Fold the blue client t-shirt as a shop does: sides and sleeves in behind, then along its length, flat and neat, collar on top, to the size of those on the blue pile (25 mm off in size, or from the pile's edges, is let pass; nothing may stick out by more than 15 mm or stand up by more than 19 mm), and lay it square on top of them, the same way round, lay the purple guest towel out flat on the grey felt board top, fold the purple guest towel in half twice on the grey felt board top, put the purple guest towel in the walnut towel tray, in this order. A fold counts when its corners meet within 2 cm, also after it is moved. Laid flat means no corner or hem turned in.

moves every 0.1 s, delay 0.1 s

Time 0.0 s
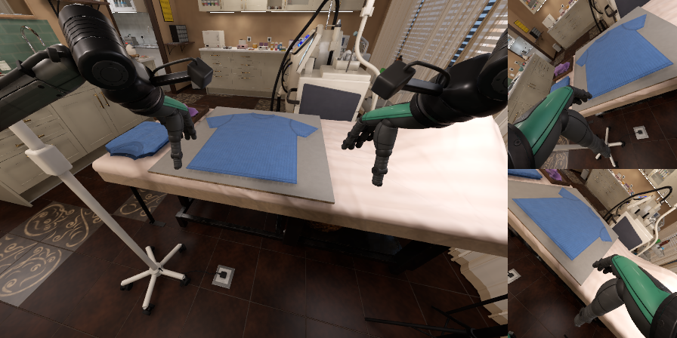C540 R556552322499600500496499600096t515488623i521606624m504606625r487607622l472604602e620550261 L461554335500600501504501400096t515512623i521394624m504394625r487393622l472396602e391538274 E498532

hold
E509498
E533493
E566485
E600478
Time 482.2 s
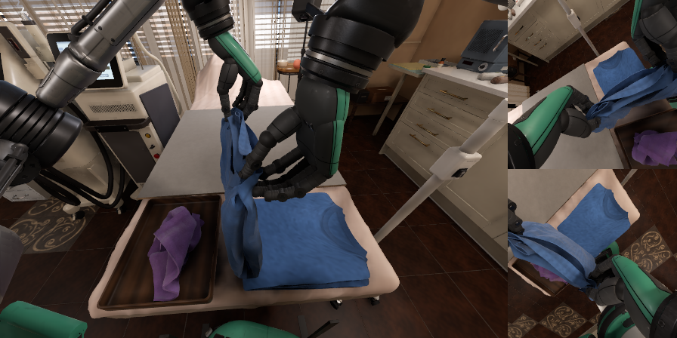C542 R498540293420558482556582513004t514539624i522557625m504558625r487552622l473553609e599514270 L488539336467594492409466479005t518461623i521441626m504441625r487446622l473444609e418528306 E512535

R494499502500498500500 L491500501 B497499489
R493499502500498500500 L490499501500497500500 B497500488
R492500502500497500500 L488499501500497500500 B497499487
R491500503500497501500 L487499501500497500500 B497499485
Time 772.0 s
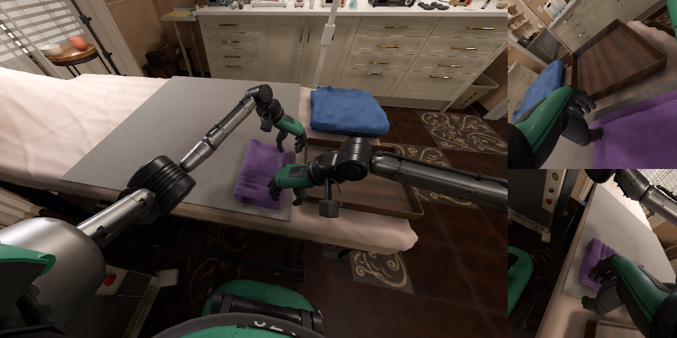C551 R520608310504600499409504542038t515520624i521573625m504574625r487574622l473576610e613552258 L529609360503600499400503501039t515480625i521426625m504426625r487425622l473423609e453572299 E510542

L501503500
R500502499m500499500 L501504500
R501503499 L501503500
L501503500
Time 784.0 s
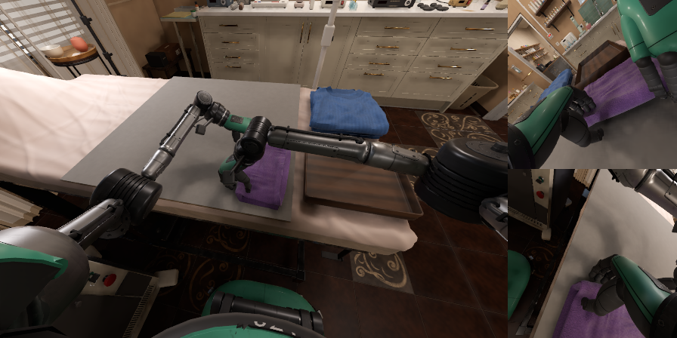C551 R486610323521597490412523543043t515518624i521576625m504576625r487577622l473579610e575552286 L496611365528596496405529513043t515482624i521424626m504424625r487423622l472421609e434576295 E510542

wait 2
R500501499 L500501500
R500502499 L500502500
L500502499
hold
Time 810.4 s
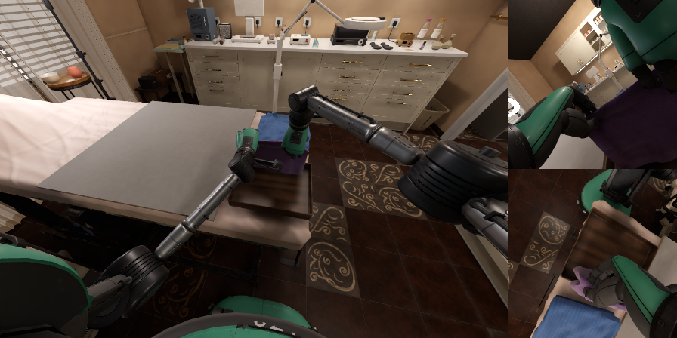C546 R542602376527572564471569434005t519538624i521559625m504557624r488554622l473555609e572549291 L500603385506572569493569428004t514459623i521440626m504440626r487446622l472445609e439601271 E510542

hold
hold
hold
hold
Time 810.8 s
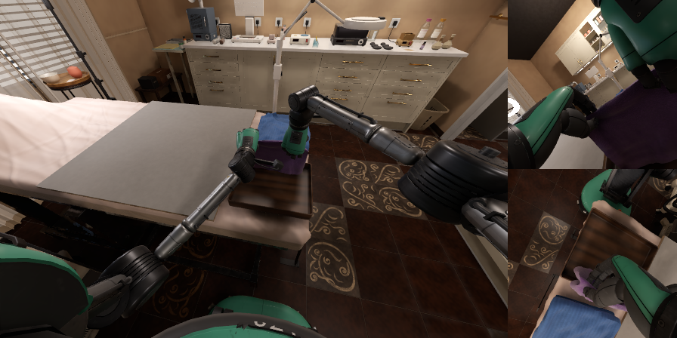C546 R542602376527572564471569434005t519538624i521559625m504557624r488554622l473555609e572549291 L500603385506572569493569428004t514459623i521440626m504440626r487446622l472445609e439601271 E510542

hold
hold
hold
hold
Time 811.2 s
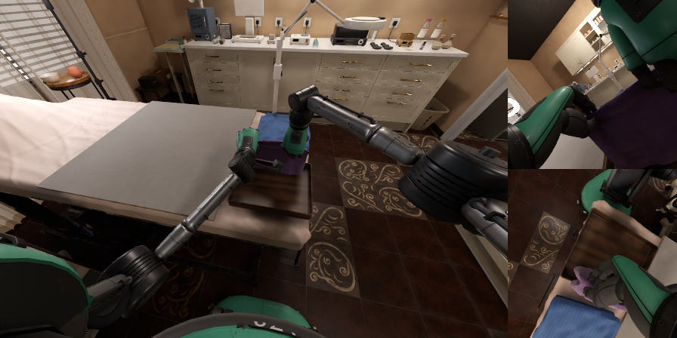C546 R542602376527572564471569434005t519538624i521559625m504557624r488554622l473555609e572549291 L500603385506572569493569428004t514459623i521440626m504440626r487446622l472445609e439601271 E510542

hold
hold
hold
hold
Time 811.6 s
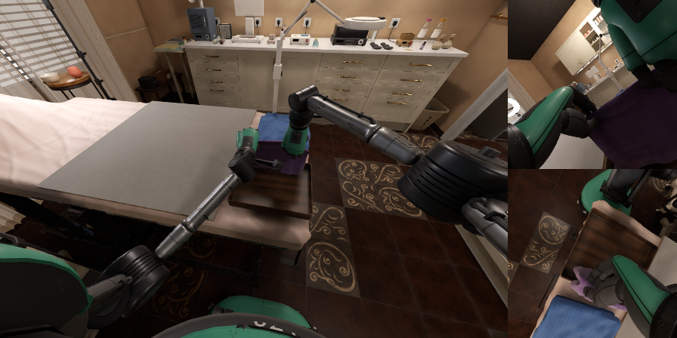C546 R542602376527572564471569434005t519538624i521559625m504557624r488554622l473555609e572549291 L500603385506572569493569428004t514459623i521440626m504440626r487446622l472445609e439601271 E510542

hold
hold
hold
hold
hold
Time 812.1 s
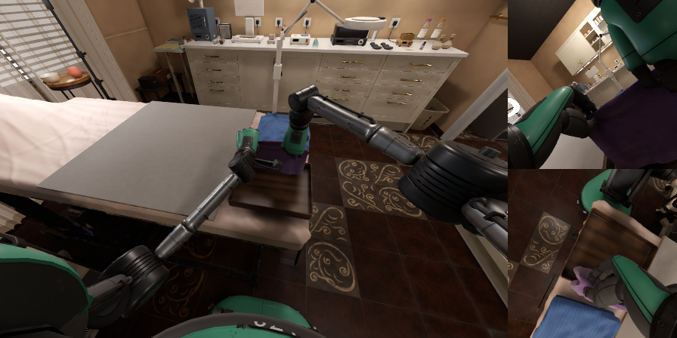C546 R542602376527572564471569434005t519538624i521559625m504557624r488554622l473555609e572549291 L500603385506572569493569428004t514459623i521440626m504440626r487446622l472445609e439601271 E510542

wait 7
R500500498 L499500498
R500501496 L499501495
R499502492499500501500 L498502492499500500500
R499503490 L497502490
R499504488498500501500 L497504489498500500500
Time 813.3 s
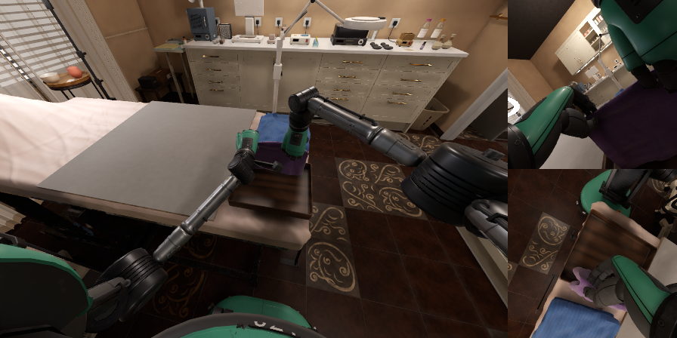C546 R542603374527573563471569433005t519538624i521559625m504557624r488554622l473555609e573550290 L499604383506572569493569428004t513459623i521440626m504440626r487446622l472445609e438601269 E510542

R498504487 L497504488
R498505487498500500500 L497506487498500500500
R498506487498500501500 L497506487498500500500
R498507487498500501500 L497507488497499501500
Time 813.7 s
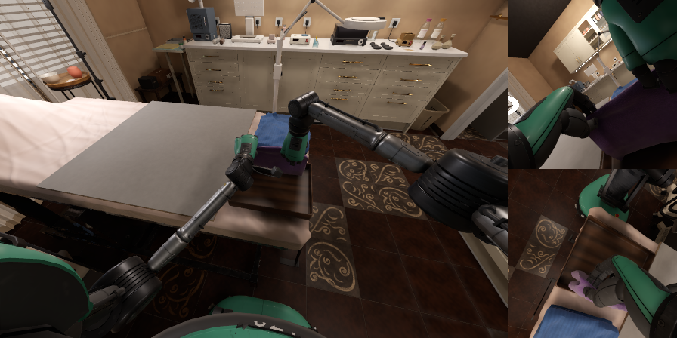C546 R541605369526574562471567432005t519538624i521559625m504557624r488554622l473555609e576552289 L498606378506574567493567426004t513459623i521440626m504440626r487446622l472445609e436602266 E510542

R498507488497501501500 L497507488497499501500
R498508488497500501500 L497508489497500500500
R498509488497500501500 L497509489497500500500
R498509489498500501500 L497509490
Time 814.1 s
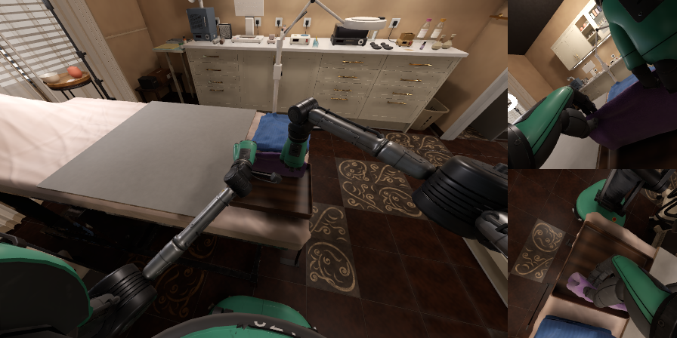C546 R540608364525577559470564429005t519538624i521559625m504557624r488554622l473555609e579554287 L497609373506577564493564424005t513460623i521440626m504440626r487446622l472445609e435603262 E510542

R499509489497500501500 L497509490497500501500
R499510489497500501500i499488496 L498509490497500501500
R498510490497500502500e504502498 L498509490496500500500e494500496
R499510490497501502500 L497510490496500500500
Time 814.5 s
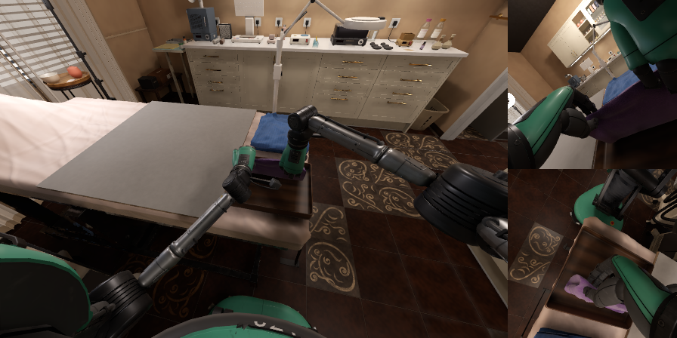C546 R539613360524579556469561427005t519538624i521560626m504557624r488554622l473555609e580556286 L496613369505579561492561421005t514460623i521440626m504440626r487446622l472445609e433604259 E510542

R499509490496501502500 L497510491496500500500
R499511490496500501500 L498511491496500501500
R499510491496500501500m501495499 L498511492496500501500
R499510492497500501500 L498510493497500500500
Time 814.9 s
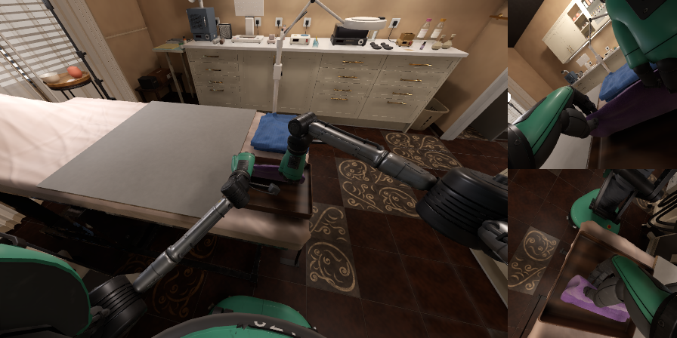C546 R538617356522582552467557424005t519538624i521560626m504557624r488554622l473555609e581558285 L495618365505583556492556418005t514460623i521441626m504440626r487446622l472445609e431604257 E510542

R499509493497500501500r500498499 L498508494498500500500
R499507494498500501500 L498506495498500500500i500512496
R500504496498500501500l500499500 L499505497
R500502498 L499503499499499500500m501507497
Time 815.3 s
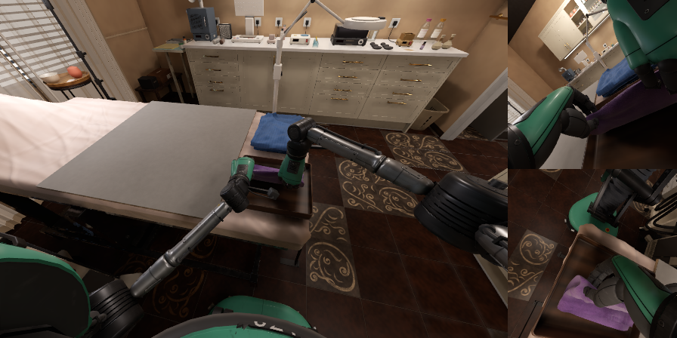C546 R538620353521584549467554422005t519538624i521560626m504557625r488554622l473555609e581560284 L495621362505584553492554416005t514460623i521441626m504440626r487446622l472445609e430604255 E510542

Ll501501500
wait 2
R501501499 L500500498
R501503497499500501500 L499502497499500500500
R500505496498500501500 L499505496498500501500
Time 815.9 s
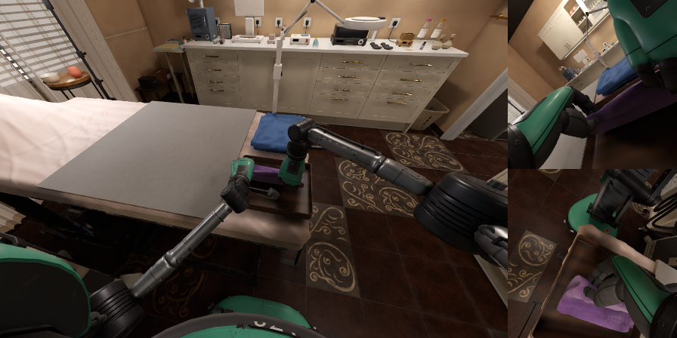C546 R537621353521585549466553422005t519538624i521560626m504557625r488554622l473554609e581560284 L495622362505585553493553416005t514460623i522441626m505440626r487446622l473446609e431605255 E510542

R499506495497500501500 L499506495498500501500
R499507494496500501500 L499508494497500500500
R500508493495500502500 L499509493497500500500
R500509493495500502500 L499509493497500500500
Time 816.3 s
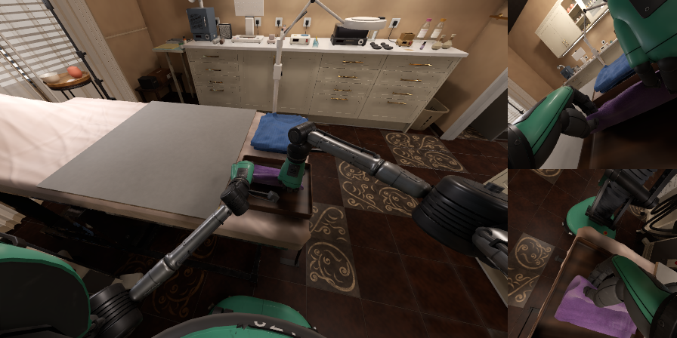C546 R537624351519587545466549420005t519538624i521560626m504557625r488554622l473554609e581561284 L494625360504586550492550414005t514460623i522441626m505440626r487446622l473446609e430605254 E510542

R500510493495500502500 L499509493497500501500t503483493
R500510493495500502500 L499509494496500501500
R500510494495500502500 L499510494496500500500m500507497
R500510495495500502500 L499510494496500500500
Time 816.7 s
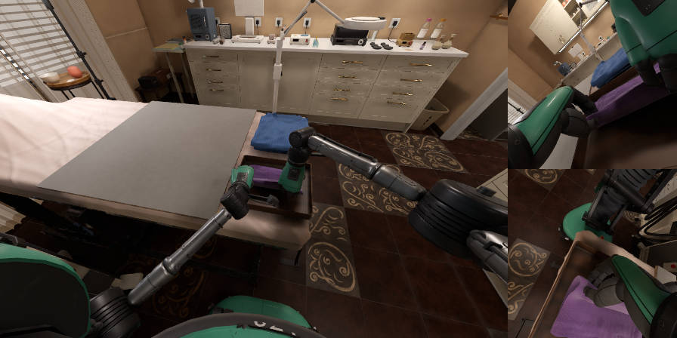C546 R537628348516591539464542417005t519539623i521560626m504557625r488554622l473554609e580563283 L494629357504589546492546412005t514461623i522441626m505440626r487446622l473446609e430605252 E510542

R500510494496500502500 L498510495496500500500
R500509495496500502500 L499509496497500501500
R500508496497501501500 L499508496497500501500e497499501
R500506498497500501500 L499506497e497499502
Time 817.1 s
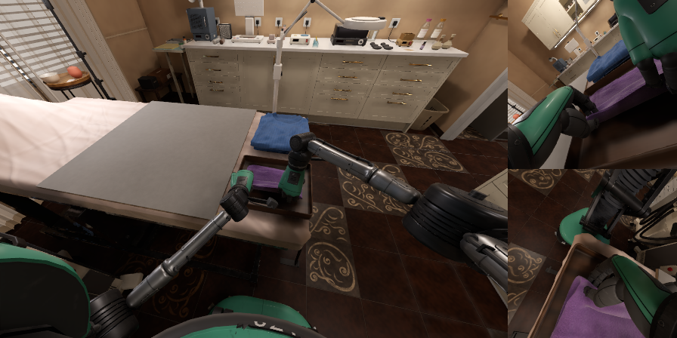C546 R537632345514593533463536414005t519539623i521560626m504557625r487554622l473554609e578565283 L494633355504591542492542410005t514461623i522442626m504440626r487446622l473446609e430605251 E510542

R500505498498500501500 L499504499498500500500
hold
L500501500
hold
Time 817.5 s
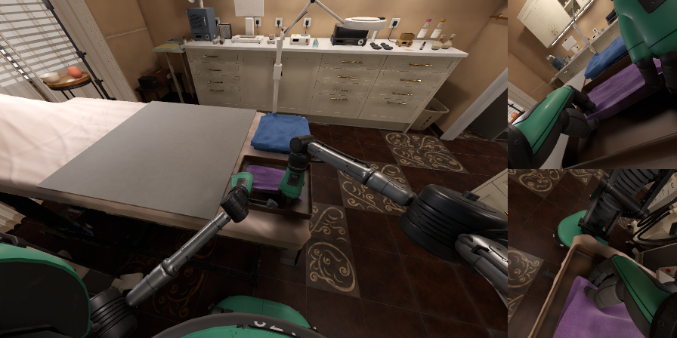C546 R536634345513594530463533413005t518539623i521561626m504557626r487554622l473554609e577566283 L494635354503592539491539408005t514461623i522442626m504440626r487446622l473446609e429605252 E510542

hold
R501503500498500501500 L500502500498500500500
R501504500496500501500 L500504500496500500500
R500503500497500501500r500498500
Rm500494497 L500502500
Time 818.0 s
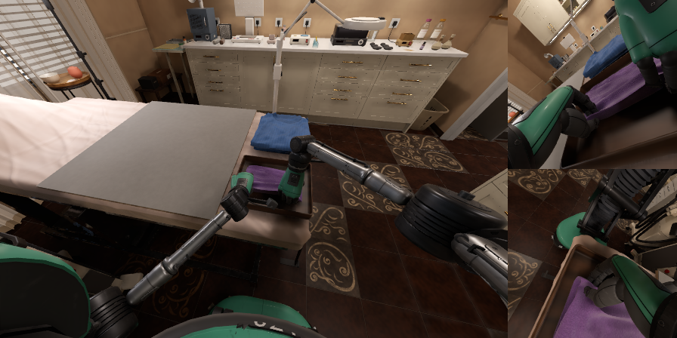C546 R536635345511595527462530412005t518539623i521561626m504558626r487554622l473554609e576566284 L494635354503593537491537407005t514461623i522442626m504441626r487446622l473446609e429605253 E510542

R501502500
hold
Rt499515494m500495497 Lt502484494i498510496
R501502499498500501500t499513496i500488497m500495498 L500502499497500500500t502487496i499508497m500506498
R501502498496500501500t498511496i500489497m501496498 L499502498496500501500t502489496m500505498
R500501497495501501500t498508497i500491497m501497498r500500499l500502500 L499501498495500501500t502492497i499506498m500504498r500499500l499498500
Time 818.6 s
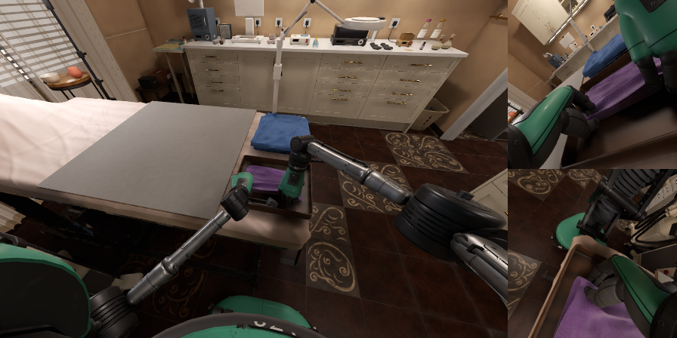C546 R536635344511596527462529412006t518539623i521561626m503558626r487554622l473554609e576566284 L494636353503594535491535407005t514462624i521442626m504441626r487446622l473446609e429605253 E510542

R500501497495500502500t498501499i499496498m501500499r500504499l500506500 L499501498495500501500t501499499i499502499m500501499r500496500l499494500
R500501497496500502500t498495501i499501499m500503500r500508499 L500501498495500500500t501505501i500497500m500498500r500492500l499491500
R500501497496500502500t498496501l500506500 L500501498495500500500i500498500m500499500
R500500498496500502500t498493501i500505500m500505500r501508500l500507500 L500500498495500501500t500506500i500495500m500496500r500493500l501494500
